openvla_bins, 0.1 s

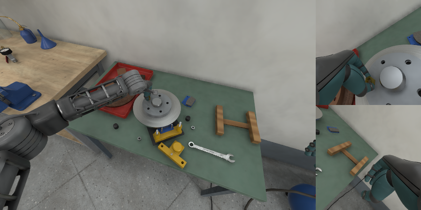R 504 175 411, 1 61 79, 8 -79 61, 23, tips 15 28 124, 21 66 125, 4 67 125, -13 67 122. L -52 -42 687, 0 61 80, -22 78 -59, 4, tips 15 -34 123, 15 -63 125, 7 -44 67, -10 -40 59. Base. Camera 622, 0 -61 -79

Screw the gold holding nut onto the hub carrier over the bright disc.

128 128 128 128 128 128 63 128 128 128 128 128 128 128 128 128 128 128 128 128 128 128 128 141 145 0 128 128 128 128 128 128 128 128 127 128 128 128 128 128 128
